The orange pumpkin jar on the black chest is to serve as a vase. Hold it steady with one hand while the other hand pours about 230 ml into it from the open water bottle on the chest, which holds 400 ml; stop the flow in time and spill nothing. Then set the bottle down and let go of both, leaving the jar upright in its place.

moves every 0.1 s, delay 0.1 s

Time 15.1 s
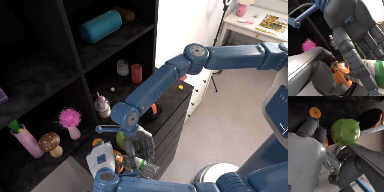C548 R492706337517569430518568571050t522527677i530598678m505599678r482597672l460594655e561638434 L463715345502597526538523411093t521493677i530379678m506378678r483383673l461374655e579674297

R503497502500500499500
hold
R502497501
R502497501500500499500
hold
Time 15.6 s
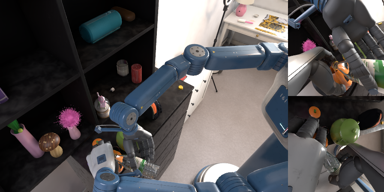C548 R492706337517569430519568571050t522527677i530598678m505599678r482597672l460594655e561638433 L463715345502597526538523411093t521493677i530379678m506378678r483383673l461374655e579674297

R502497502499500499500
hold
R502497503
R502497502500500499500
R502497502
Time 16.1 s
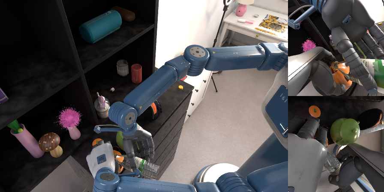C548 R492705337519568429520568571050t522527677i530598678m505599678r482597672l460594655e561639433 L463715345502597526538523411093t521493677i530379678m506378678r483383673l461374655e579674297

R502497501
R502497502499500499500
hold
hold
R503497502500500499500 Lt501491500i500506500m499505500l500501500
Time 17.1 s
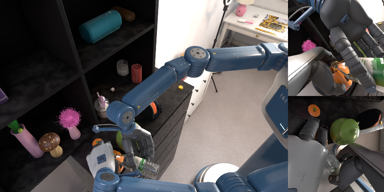C548 R492704337521567429522568570050t522527677i529598678m505599678r482597672l460594655e562639431 L463715345502597526538523411093t522493677i530379678m505378678r483383673l461376655e579674297

hold
R503498503500500499500
Lt499491500l500501500
R502497502
R502498502500500499500
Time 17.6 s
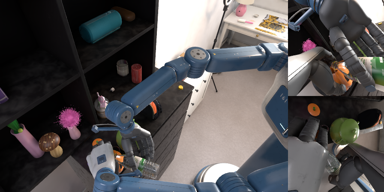C548 R492704337522566428523568570050t522527677i529598678m505599678r482597672l460594655e562640429 L463715345502597526538523411093t522493677i530379678m505379678r483383673l461376655e579674297

R502497502
hold
R502497502499500500500
hold
R503498503499500499500
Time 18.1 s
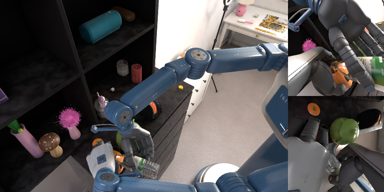C548 R492703336523566428524568569050t522527677i529598678m505599678r482596672l460594655e562640428 L463715345502597526538523411093t522493677i530379678m505379678r483383673l461377655e579674297

R503497503
R503497502500500499500
Lt498490500i500505500m501504499l500501500
hold
R503499502
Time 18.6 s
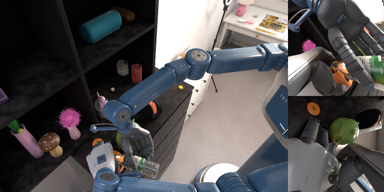C548 R492703337524565428525568569050t522527677i529598678m505599678r482596672l460594655e562640427 L463715345502597526538523411093t521493676i530380678m505379678r483383673l461377655e579674297

hold
hold
hold
R503497503499501499500 L505499501t501491501l500501500
R503496503499501498500
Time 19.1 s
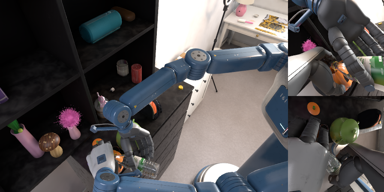C548 R492703337524565428525568569050t522527677i529598678m505599678r482596672l460594655e562640427 L463715345502597526538523411093t520493676i530380678m506378678r483383673l461378655e579673297

R503496504499500497500
hold
R503497502
R503497502499500500500 Lt502491500l500501500
hold
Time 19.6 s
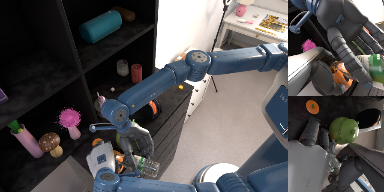C548 R492702337526563427527568568050t522527677i529598678m505599678r482596672l460594655e563641425 L463715345502597526538523411093t520493677i530379678m506378678r483383673l461379655e580674297

hold
R503502502501500503500
R504505501502500507500
R505509501504500512500
R506511501505500516500
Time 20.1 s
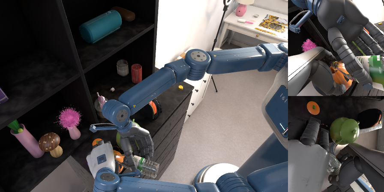C548 R492703337524565427525568569050t522527677i529598678m505599678r482596672l460594655e562640428 L463715345502597526538523411093t521492677i530379678m506378678r483383673l461380655e580674297

R505513502505500518500e497492516
R504512502505500518500e499491513
R502510502505500517500e500490506
R503508501505500516500
R502503501504500514500
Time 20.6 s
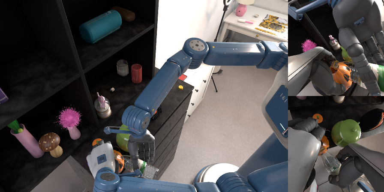C548 R492711337503575434505566575050t522527677i529598678m505599678r482596672l460594655e561634441 L463715345502597526538523411093t521493677i530379678m506378678r483383673l461380655e580674297

R503501501504500513500
R503499501504500513500
R505498500504500513500
R504497501503500509500
hold
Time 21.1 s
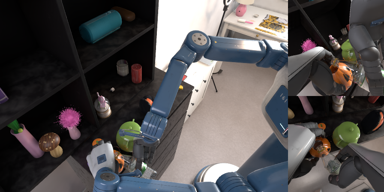C548 R491713337484578440489560580050t522527677i530598678m505599678r482596672l460594655e562627444 L463715345502597526538523411093t521492677i530379678m506378678r483383673l461380655e579674297

hold
Lt502492500m500505500l500501500
hold
hold
hold
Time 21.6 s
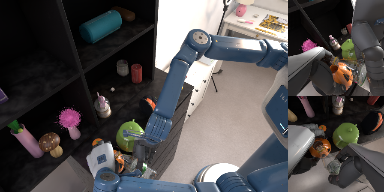C548 R491712337482578441488558580050t522527677i529598678m505599678r482596672l460594655e562626443 L463715345502597526538523411093t522493677i530379678m506378678r483383673l461381655e579674297

hold
hold
hold
hold
hold
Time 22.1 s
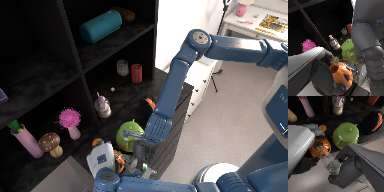C548 R492712337482578441488558580050t522527677i529598678m505599678r482596672l460594655e562626443 L463715345502597526538523411093t522493677i530379678m506378678r483383673l461381655e579674297

hold
hold
Lt499491500
hold
hold
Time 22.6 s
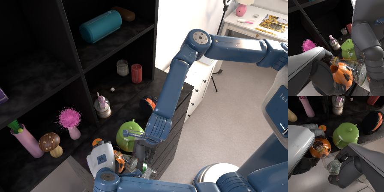C548 R492712337482578441488558580050t522527677i529598678m505599678r482596672l460594655e562626443 L463715345502597526538523411093t522493677i530379678m506378678r483383673l461381655e580674297

hold
hold
hold
hold
hold
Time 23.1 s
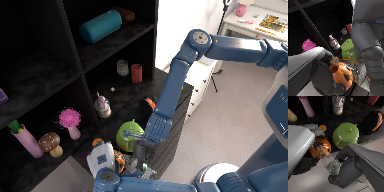C548 R492712337482578441488558580050t522527677i530598678m505599678r482596672l460594655e562626443 L463715345502597526538523411093t522493677i530379678m506378678r483383673l461381655e580674297

hold
R510495506500500502500
R520491511501499505500
R533487521502499509500
R541486528503499511500
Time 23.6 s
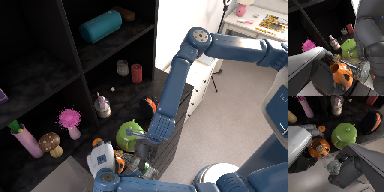C548 R495711339479578441485557581050t522527677i530598678m505599678r482596672l460594655e563623447 L463715345502596526538523411093t522493677i530379678m506378678r483383673l461381655e579674297

R546488535504501512500
R546490538504502511500e509474526
R544493541504504511500
R541494542504505510500
R539496544505506510500
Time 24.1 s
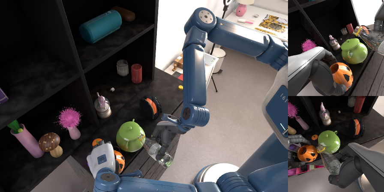C548 R515706355462575446476548584050t522527677i530598678m505599678r482596672l460594655e567608462 L463715345502597526538523411093t522493676i530379678m506379678r483383673l461381655e579673297

R536497547505508510500
R533497549505509510500e507487510
R530497550505510510500
R527496551506510509500
R524497552506511509500
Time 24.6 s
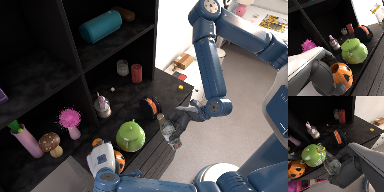C548 R532704379442569458479537590050t522527677i529598678m505599678r482596672l460594655e572600470 L463715345502597526538523411093t522493676i530380678m506379678r483383673l461381655e579673298

R520498554507512509500e502497506
R517498555507513508500e502499506
R514497554507513508500e502499506
R511497554507514508500e501502508
R508498555507514507500e502503509
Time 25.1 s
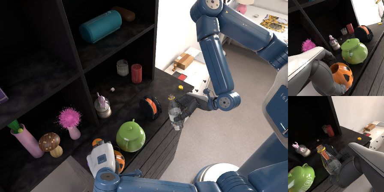C548 R541703406425563477492526596050t522527677i529598678m505599678r482596672l460594655e574598475 L463715345502597526538523411093t522493676i530380678m506379678r483383673l461381655e579673298

R505499556507515506500
R502499556508515506500
R499498556508516506500
R497499555508516505500e502507516 Lt499490501
R494500555507517504500e503507517
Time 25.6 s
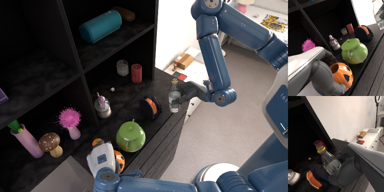C548 R543702435416555502512514598050t522527677i529598678m505599678r482596672l460594655e576599483 L463715345502597526538523411093t522493676i530380678m506379678r483383673l461381655e579673298

R491500554507518504500e503507517
R489501554507518503500e503509518
R486503553507518502500e503511518
R484504553506519501500e503512518
R481507551505520501500e501515515
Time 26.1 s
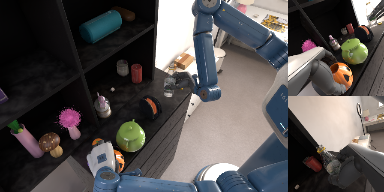C548 R539703464418549531538505592050t522527677i529598678m505599678r482596672l460594655e579602493 L463715345502597526538523411092t521493677i530380678m506378678r483383673l461381655e579673298

R479511548504520500500e498517512
R479515540503518500500e495520507
R481517532501516499500e493521501
R486517520501512499500 L504499498
R490514512500508500500
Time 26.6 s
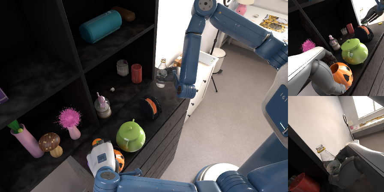C548 R530709487432547557564501577050t522527677i529598678m505599678r482596672l460594655e579609500 L463715346502597526538523411092t521492677i530379678m506378678r483383673l461381655e579673298

R495510505500504500500
R498506502500502500500
R500503500500501500500
hold
hold
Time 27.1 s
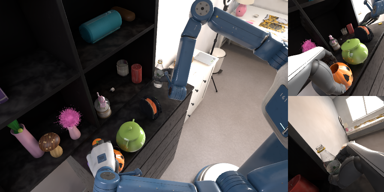C548 R526715492438547562571500571050t522527677i530598678m505599678r482596672l460594655e577614499 L463715345502597526538523411092t521492677i530379678m506378678r483383673l461381655e579673298

Lt501492500i499506500
hold
R501498499
hold
hold
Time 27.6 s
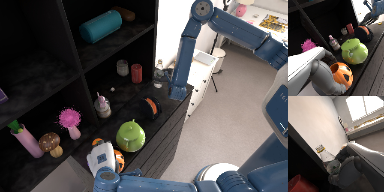C548 R526715492438547562571500571050t522527677i530598678m505599678r482596672l460594655e577614499 L463715345502597526538523411092t521492677i530379678m505378678r483383673l461381655e579673298

hold
R502499499t501513498i500492499m500495499r500499500l500499500 Lt500495500i500503500m501503500
R502500499t500502500i500499500m500499500r500499500l500499500 Lt500499500i500501500m500501500
Rt500499500i500501500m500501500r500501500l500501500 Lt500501500i500499500m500499500r500499500
Rl500502500 Ll500499500
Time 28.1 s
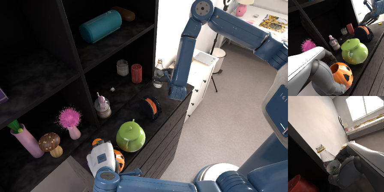C548 R526715492438547562571500571051t523526677i530598678m505599678r482596672l460593655e577614499 L463715345502597526538523411093t521493677i530378678m506378678r483383673l461381655e579673298

R501500499t499501500i500501500m500501500r500502500l500503500 Lt500501500i500499500m500499500r500498500l500498500
Rt499501500i500501500m500501500r500502500 Lt500502500i500499500m500499500r500498500l500498500
Rt499498500i500504500m500504500r500504500l500504500 Lt500505500i500496500m500496500r500495500l500496500
Rt499496499i500511499m500511499r500511500l500510500 Lt500508500i500489500m500490500r500489500l501494500
Rt499492499i500512499m500513499r500514500l500516500 L504498499t500510500i500487500m500488500r500484500l500489498
